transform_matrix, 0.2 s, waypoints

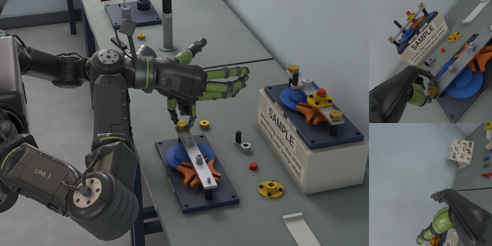R 490 -224 482, 90 44 4, 43 -88 -21, 96, tips 15 -12 123, 21 106 124, 4 106 125, -13 107 122, -28 104 102. L 510 168 81, 0 0 -100, -97 26 0, 7, tips -3 -31 124, 32 -61 125, 7 -45 70, -10 -41 62, -22 -41 56. Base. Camera 143 -1241 1027, 22 81 -54, 96 -26 -1
right matrix: 0.062 0.434 0.899 0.490 -0.207 -0.875 0.437 -0.224 0.976 -0.213 0.035 0.482; gripper: 0.096; thumb: 0.015 -0.012 0.123; index: 0.021 0.106 0.124; middle: 0.004 0.106 0.125; ring: -0.013 0.107 0.122; little: -0.028 0.104 0.102
left matrix: -0.255 -0.967 0.004 0.510 -0.967 0.255 -0.003 0.168 0.002 -0.004 -1.000 0.081; gripper: 0.007; thumb: -0.003 -0.031 0.124; index: 0.032 -0.061 0.125; middle: 0.007 -0.045 0.070; ring: -0.010 -0.041 0.062; little: -0.022 -0.041 0.056
base: 0.000 0.000 0.000

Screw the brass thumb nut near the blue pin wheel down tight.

right matrix: 0.061 0.435 0.899 0.489 -0.207 -0.875 0.437 -0.224 0.977 -0.212 0.037 0.482
left matrix: -0.256 -0.967 0.007 0.510 -0.967 0.256 -0.004 0.168 0.002 -0.008 -1.000 0.081; gripper: 0.020; thumb: 0.017 -0.023 0.124; index: 0.014 -0.069 0.125; ring: -0.010 -0.041 0.061; little: -0.021 -0.041 0.055
